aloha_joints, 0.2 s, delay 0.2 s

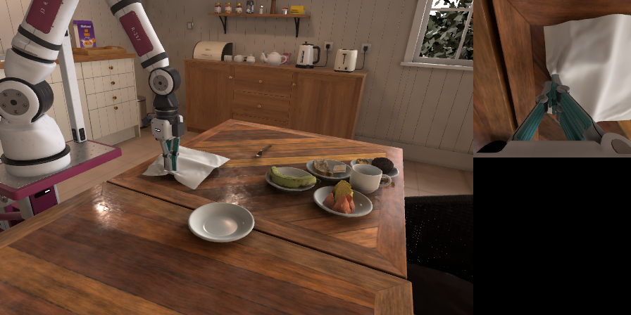R joints -39 23 -11 131 9 27 20, 659 180 43, 0 0 -100, 0 100 0, 0. Torso joints 294. Camera 1187 -468 422, -40 83 -39, 90 44 4
[-0.678, 0.396, -0.201, 2.289, 0.163, 0.467, 0.345, 0.00, 0.294]

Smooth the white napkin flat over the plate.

[-0.671, 0.414, -0.192, 2.294, 0.171, 0.446, 0.337, 0.00, 0.294]
